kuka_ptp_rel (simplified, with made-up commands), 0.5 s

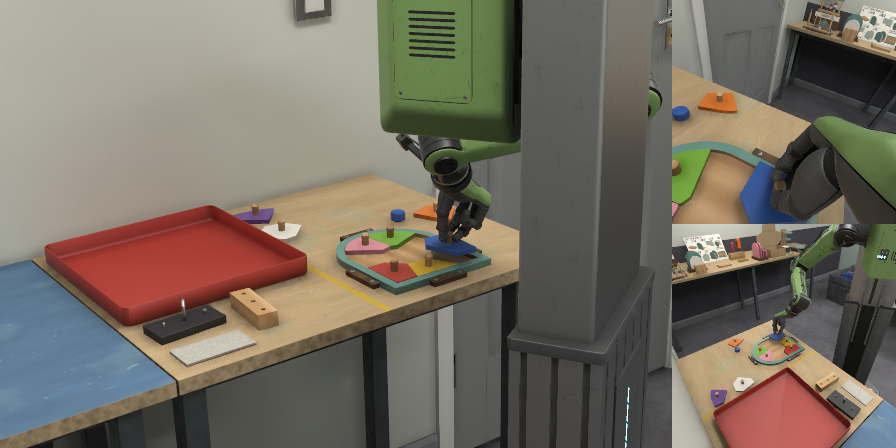R joints -39 45 124 -94 149, 229 -430 54, 33 -8 -94, -42 -91 -7, 7, tips 15 35 124, 24 57 126, 6 56 126, -10 41 62. Torso joints 786. Base. Camera -421 1236 727, 43 -83 -34, -89 -45 -4

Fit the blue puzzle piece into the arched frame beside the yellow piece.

PTP_REL {A1 3.00, A2 -1.91, A3 -1.16, A4 -3.77, A5 -4.79}
GRIP(0.0)
